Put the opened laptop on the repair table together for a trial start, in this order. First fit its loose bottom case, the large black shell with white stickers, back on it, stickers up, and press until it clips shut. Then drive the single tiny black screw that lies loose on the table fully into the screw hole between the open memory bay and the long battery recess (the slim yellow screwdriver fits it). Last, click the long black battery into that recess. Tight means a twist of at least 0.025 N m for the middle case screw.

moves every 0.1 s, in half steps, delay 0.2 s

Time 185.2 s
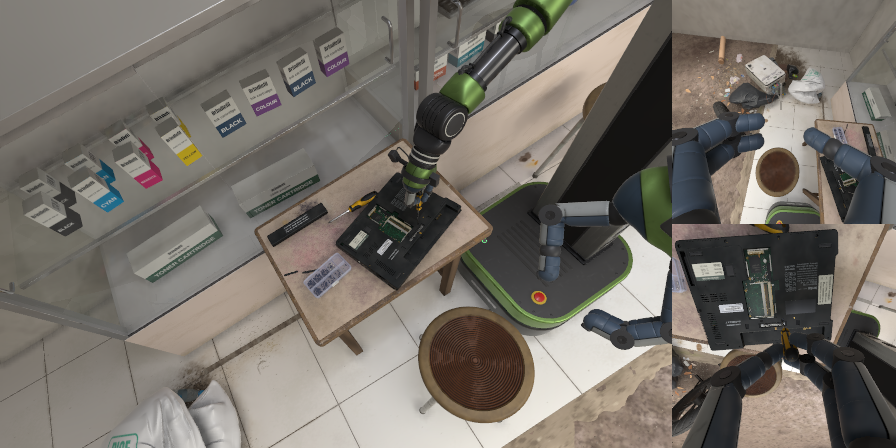C561 R516697370500600506562496578000t500493644i512514646m488506646e589604428 L537592274434564461449500586038t500528629i512473630m488473630e638604327

R502498500498402498500i500490496
R502498500498384498500t500506497i500489496m500500499
R504498501496368499500t500507497m500499499
R504496501496356499500t500509496i500488495m500498499
R506498503498350498500i500487495m500498499
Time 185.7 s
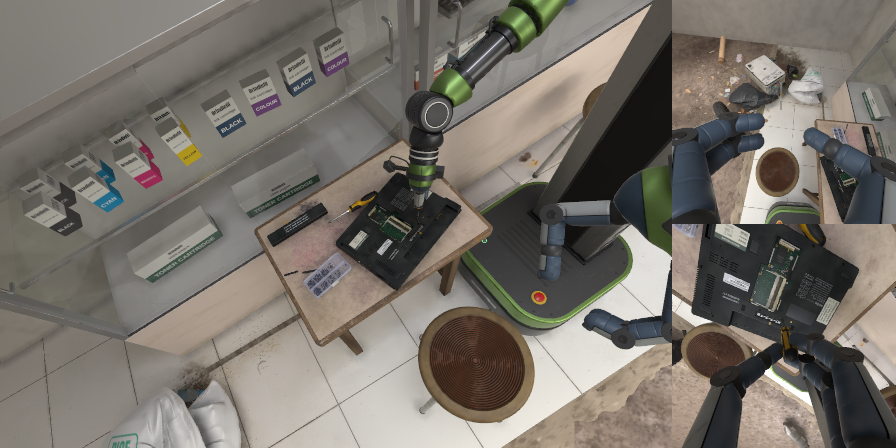C561 R516697370497600506505494600000t500492645i512514646m488506646e585604425 L537592274434564461449499586038t500528629i512473630m488473630e638604327

R504498503499346496500
R503498504501346496500
R503498504501346496500
R503498506502346498500
R501498508502346498500
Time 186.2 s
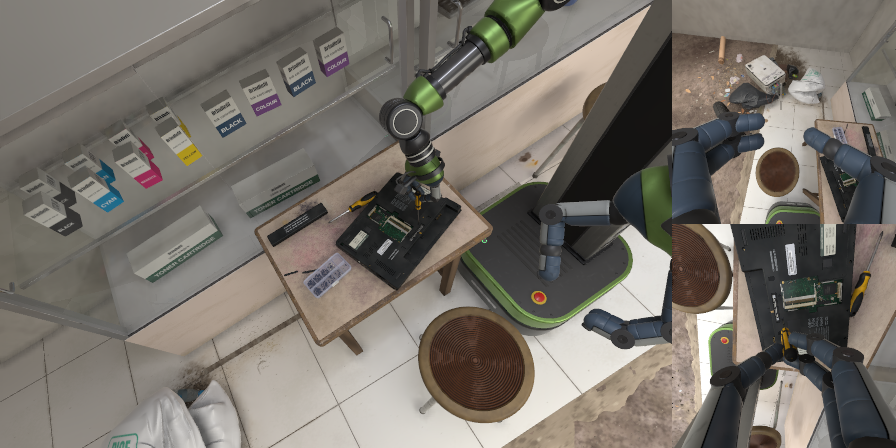C561 R517697371494600500421495561000t500493644i512514646m488505646e574603419 L537592274434564461449500586038t500528629i512473630m488473630e638604327

R501498508502346498500
R499498508502346498500
R497498506502346500500
R497498506502346500500
R497498504502346500500
